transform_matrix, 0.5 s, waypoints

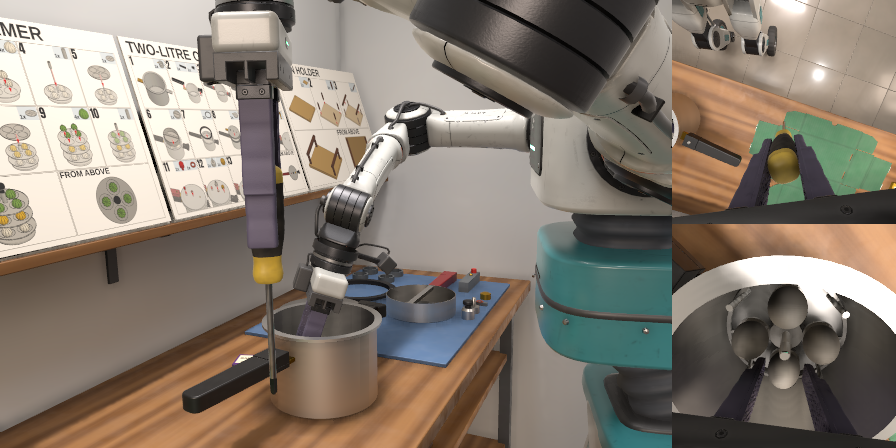R 482 -16 48, 31 12 -94, -35 94 1, 51. L 382 330 328, 0 0 -100, -26 97 0, 29. Base. Camera 194 789 412, 26 -95 -16, -97 -26 -3
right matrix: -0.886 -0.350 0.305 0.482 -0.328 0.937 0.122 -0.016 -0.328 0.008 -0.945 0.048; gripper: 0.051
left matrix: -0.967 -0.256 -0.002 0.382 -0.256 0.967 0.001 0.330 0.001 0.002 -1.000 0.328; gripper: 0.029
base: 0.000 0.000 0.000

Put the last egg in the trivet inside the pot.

right matrix: -0.893 -0.333 0.303 0.481 -0.315 0.943 0.108 -0.020 -0.321 0.001 -0.947 0.137
left gripper: 0.000
